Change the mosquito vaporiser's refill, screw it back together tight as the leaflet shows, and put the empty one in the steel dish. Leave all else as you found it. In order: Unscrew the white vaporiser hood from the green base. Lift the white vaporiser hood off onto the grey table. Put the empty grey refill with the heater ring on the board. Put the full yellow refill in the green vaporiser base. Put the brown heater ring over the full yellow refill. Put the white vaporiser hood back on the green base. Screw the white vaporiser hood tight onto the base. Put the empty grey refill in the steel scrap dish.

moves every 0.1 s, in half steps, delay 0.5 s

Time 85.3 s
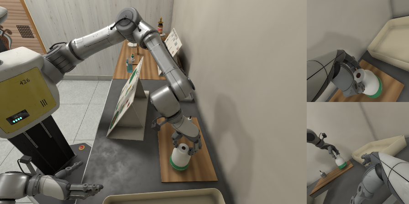C542 R447652314565539565574486434104t508486632i527642619m507630632r488620630e325689292 L539638332499600500406500533039t514477634i526421635m508422635r489454560e483549413

Lt496470491
Lt496470491
Lt496470491
Lt496470491
L497494503t496470491
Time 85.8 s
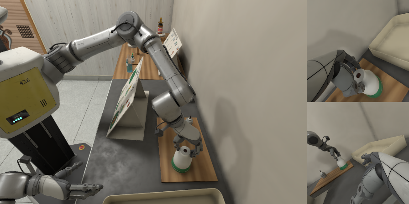C542 R447652314565539565574486434104t508486632i527642619m507630632r488620630e325689292 L541642332500600499405500530039t514477634i526421635m508422635r489454560e483551411

Lt496470491
Lt496470491
Lt496470491
Lt496470491
Lt496470491
L496498501t497485497i499509498m500507498
L496500501t500499500i500501500m500501500
Lt500501500i500499500m500499500
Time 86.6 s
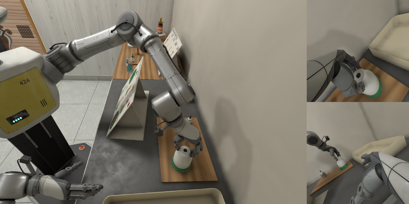C542 R447652314565539565574486434104t508486632i527642619m507630632r488620630e325689292 L541642333500600499405500530039t514477634i526421635m508422635r489454560e483551411

L498498501
Li499499500m500499500
Lt500500499i499499500m500499500
L498490501500498500500t499504500i500495500m500495500r500500501
L496478501500496500500t499508500i500492500m500491500r500502505
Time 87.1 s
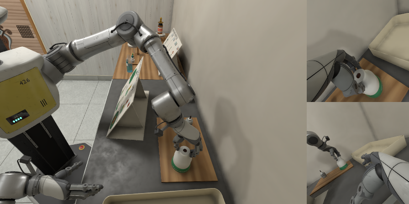C542 R447652314565539565574486434104t508486632i527642619m507630632r488620630e325689292 L540642333500600499405500530042t514479634i527421636m507422635r489454560e483551411

L498464509498492501500t498510500i500491500m500489500r500503507
L500452523496484501500t499508500i499492500r500502507e499492527
R498498501 L506454550494476502500i500496500r500501506e500490546
L512470580490466501500
L516490601484460502500e499496577
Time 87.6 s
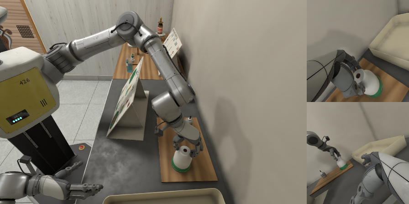C542 R447652314565539565574486434104t508486632i527642619m507630632r488620630e325689292 L541641332500600499404500529049t513482634i526416636m507417635r489454561e483550411

L517502614480456502500m499500500e499508592
L517510620477454498500e495512595
L517512618474454497500
L514514617472454495500t500499500e490526598
L514518617471454492500e486530599
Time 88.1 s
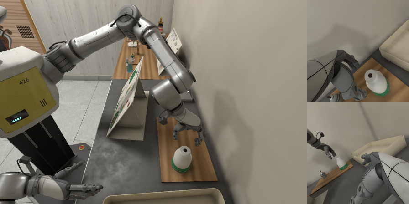C542 R447652314565539565574486434104t508486632i527642619m507630632r488620630e325688292 L542632344500600493400501509068t512491634i526407636m507408635r489457571e482546425

L514518615471456487500
L512516609473458487500
L507514592476464488500
L504508565483474490500
L502504535492484494500
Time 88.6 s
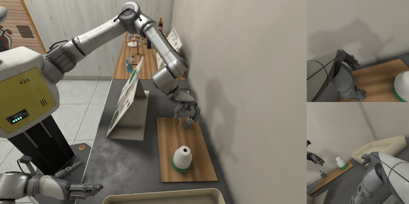C542 R447652314565539565574486434104t508486632i527642619m507630632r488620630e325688292 L547635374510595471405500468068t512491634i526407636m506408635r489457571e479551452

L499500513497492497500
hold
hold
hold
hold
